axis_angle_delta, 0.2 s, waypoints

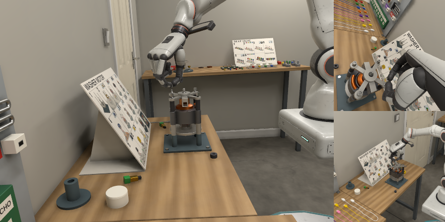R 598 -44 998, 1 0 -100, 71 70 0, 0, tips 25 51 154, 27 77 157, 9 64 90, -15 60 80, -31 59 72. Base. Camera 599 871 1165, 2 -96 -27, -100 0 -6

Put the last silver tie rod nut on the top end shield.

position: 0.1 -0.1 -0.7; rotation: -1.00 0.02 -0.03 0.6; gripper: 0.1; thumb: 0.1 0.6 -0.2; index: 0.1 -0.6 -0.2; middle: 0.0 0.0 0.0; ring: 0.0 0.0 0.0; little: 0.1 -0.1 0.1
base: 0.0 0.0 0.0
